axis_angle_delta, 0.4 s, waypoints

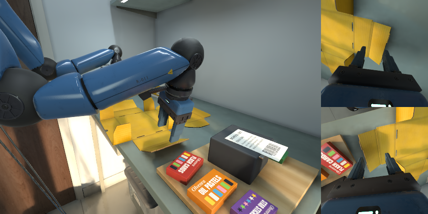R 534 -236 76, 0 29 -96, 0 96 29, 60. L 538 220 77, 0 -29 -96, 1 96 -29, 50. Base. Camera 299 -579 298, 49 81 -34, 86 -52 1

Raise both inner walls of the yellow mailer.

right position: -0.1 -0.2 -3.8; rotation: 1.00 0.10 -0.01 1.3; gripper: 5.0
left position: -0.1 0.2 -3.9; rotation: -0.97 -0.25 -0.03 0.9; gripper: 5.0
base: 0.0 0.0 0.0
